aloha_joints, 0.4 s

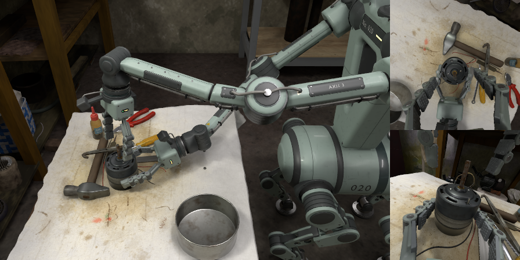R joints 51 -4 -76 52 -32 -33 -91, 775 181 38, 90 35 -24, 36 -93 0, 88. L joints 79 9 -52 34 -131 94 57, 776 181 134, 11 4 -99, 64 -76 5, 91. Torso joints 131. Camera 541 845 712, 3 -79 -62, -100 -4 0
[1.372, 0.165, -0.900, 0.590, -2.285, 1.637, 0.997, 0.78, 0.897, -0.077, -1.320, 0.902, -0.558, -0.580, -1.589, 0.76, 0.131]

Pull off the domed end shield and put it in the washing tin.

[1.246, 0.245, -0.919, 0.854, -2.389, 1.583, 0.924, 0.91, 0.897, -0.077, -1.319, 0.903, -0.559, -0.580, -1.588, 0.66, 0.131]
